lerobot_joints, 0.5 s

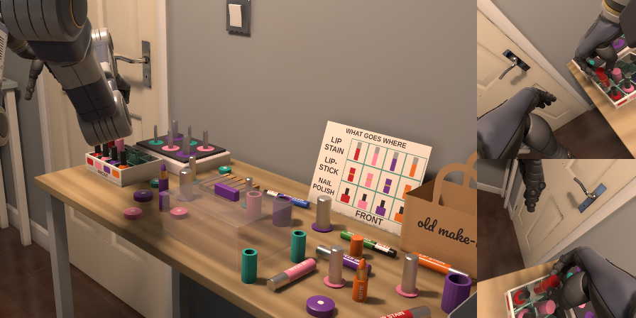R joints -37 45 -22 64 5 -71 18, 467 235 137, 0 0 -100, 76 65 0, 16, tips 15 31 124, 23 63 126, 6 62 125, -10 43 56, -22 42 51. L joints 28 17 18 119 22 -107 -35, 382 379 192, 0 0 -100, -100 0 0, 96, tips 15 12 123, 21 -106 124, 4 -106 125, -13 -107 122, -28 -104 102. Torso joints 648. Base. Camera -341 -1016 539, 68 65 -33, 70 -72 2
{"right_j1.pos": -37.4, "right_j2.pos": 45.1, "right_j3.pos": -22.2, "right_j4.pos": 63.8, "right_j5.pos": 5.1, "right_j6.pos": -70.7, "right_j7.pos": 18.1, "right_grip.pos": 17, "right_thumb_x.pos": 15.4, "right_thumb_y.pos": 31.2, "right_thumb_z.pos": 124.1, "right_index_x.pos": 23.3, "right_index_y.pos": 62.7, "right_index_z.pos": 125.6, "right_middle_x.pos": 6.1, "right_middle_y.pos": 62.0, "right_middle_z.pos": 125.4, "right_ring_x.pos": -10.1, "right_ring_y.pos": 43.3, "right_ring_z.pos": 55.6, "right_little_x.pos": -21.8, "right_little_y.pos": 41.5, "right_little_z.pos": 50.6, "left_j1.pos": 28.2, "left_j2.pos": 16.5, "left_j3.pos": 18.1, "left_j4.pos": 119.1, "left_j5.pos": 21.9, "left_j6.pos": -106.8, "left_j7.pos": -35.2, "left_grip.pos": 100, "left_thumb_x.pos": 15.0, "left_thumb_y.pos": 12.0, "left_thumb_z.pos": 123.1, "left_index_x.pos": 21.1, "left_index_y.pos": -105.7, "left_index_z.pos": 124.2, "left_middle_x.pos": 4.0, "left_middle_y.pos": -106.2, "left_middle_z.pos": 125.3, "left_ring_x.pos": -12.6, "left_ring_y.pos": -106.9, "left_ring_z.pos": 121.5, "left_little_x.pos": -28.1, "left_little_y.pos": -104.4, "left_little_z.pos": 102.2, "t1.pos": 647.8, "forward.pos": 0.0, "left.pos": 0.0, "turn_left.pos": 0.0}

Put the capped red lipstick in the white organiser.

{"right_j1.pos": -37.8, "right_j2.pos": 42.1, "right_j3.pos": -22.6, "right_j4.pos": 58.4, "right_j5.pos": 3.9, "right_j6.pos": -62.4, "right_j7.pos": 18.8, "right_grip.pos": 1, "right_thumb_x.pos": 15.1, "right_thumb_y.pos": 34.1, "right_thumb_z.pos": 123.1, "right_index_x.pos": 23.3, "right_index_y.pos": 61.6, "right_index_z.pos": 124.5, "right_middle_x.pos": 6.1, "right_middle_y.pos": 60.0, "right_middle_z.pos": 124.4, "right_ring_x.pos": -10.2, "right_ring_y.pos": 43.6, "right_ring_z.pos": 55.4, "right_little_x.pos": -21.4, "right_little_y.pos": 41.5, "right_little_z.pos": 50.6, "left_j1.pos": 28.3, "left_j2.pos": 16.5, "left_j3.pos": 18.1, "left_j4.pos": 119.1, "left_j5.pos": 21.9, "left_j6.pos": -106.8, "left_j7.pos": -35.2, "left_grip.pos": 100, "left_thumb_x.pos": 15.0, "left_thumb_y.pos": 12.0, "left_thumb_z.pos": 123.1, "left_index_x.pos": 21.1, "left_index_y.pos": -105.7, "left_index_z.pos": 124.2, "left_middle_x.pos": 4.0, "left_middle_y.pos": -106.2, "left_middle_z.pos": 125.3, "left_ring_x.pos": -12.6, "left_ring_y.pos": -106.9, "left_ring_z.pos": 121.5, "left_little_x.pos": -28.2, "left_little_y.pos": -104.4, "left_little_z.pos": 102.2, "t1.pos": 647.9, "forward.pos": 0.0, "left.pos": 0.0, "turn_left.pos": 0.0}
